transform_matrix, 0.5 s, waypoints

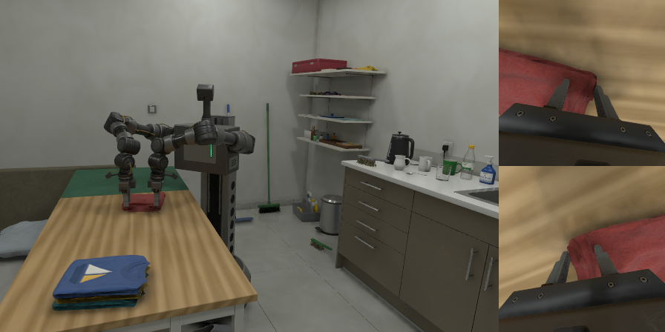R 559 -163 44, -5 -3 -100, -85 -52 6, 47. L 485 -42 43, -2 -9 -100, 85 52 -6, 47. Base. Camera 1808 966 592, -91 -36 -21, -37 93 4
right matrix: 0.518 -0.854 -0.055 0.559 -0.856 -0.517 -0.031 -0.163 -0.002 0.063 -0.998 0.044; gripper: 0.047
left matrix: -0.519 0.855 -0.018 0.485 0.853 0.516 -0.085 -0.042 -0.064 -0.060 -0.996 0.043; gripper: 0.047
base: 0.000 0.000 0.000

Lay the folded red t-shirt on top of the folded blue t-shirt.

right matrix: 0.518 -0.855 -0.037 0.555 -0.855 -0.517 -0.023 -0.164 0.000 0.043 -0.999 0.016; gripper: 0.046
left matrix: -0.518 0.855 -0.011 0.483 0.854 0.516 -0.068 -0.045 -0.053 -0.045 -0.998 0.016; gripper: 0.044
